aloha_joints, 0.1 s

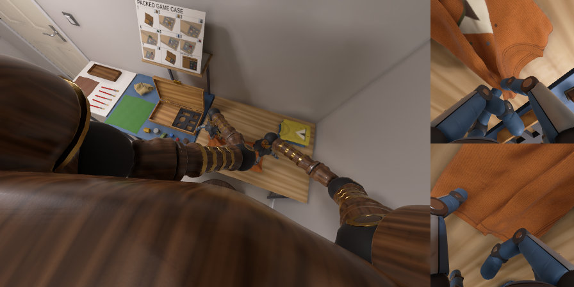R joints 55 42 -119 81 40 -63 52, 522 -196 43, 1 0 -100, 100 -1 1, 176, tips 0 -93 181, -26 0 114, 0 102 180, -145 0 158. L joints -62 50 120 82 -50 -65 -42, 538 177 83, -5 0 -100, -100 2 5, 2, tips 0 9 177, -26 0 114, 1 -13 179, -140 0 160. Torso joints 689. Base. Head 18 69. Camera 90 15 1127, 34 12 -93, 31 -95 0
[-1.087, 0.869, 2.090, 1.435, -0.880, -1.128, -0.729, 0.01, 0.000, 0.009, 0.177, -0.026, 0.000, 0.114, 0.001, -0.013, 0.179, -0.140, 0.000, 0.160, 0.967, 0.731, -2.085, 1.406, 0.698, -1.101, 0.904, 0.90, 0.000, -0.093, 0.181, -0.026, 0.000, 0.114, 0.000, 0.102, 0.180, -0.145, 0.000, 0.158, 0.689, 0.000, 0.000, 0.000, 0.319, 1.197]

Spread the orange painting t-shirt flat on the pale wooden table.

[-1.087, 0.869, 2.090, 1.435, -0.880, -1.128, -0.729, 0.00, 0.000, 0.003, 0.175, -0.026, 0.000, 0.114, 0.000, -0.006, 0.176, -0.140, 0.000, 0.160, 0.967, 0.731, -2.085, 1.405, 0.698, -1.101, 0.904, 0.81, 0.000, -0.086, 0.181, -0.026, 0.000, 0.114, 0.000, 0.089, 0.184, -0.146, 0.000, 0.158, 0.689, 0.000, 0.000, 0.000, 0.319, 1.197]
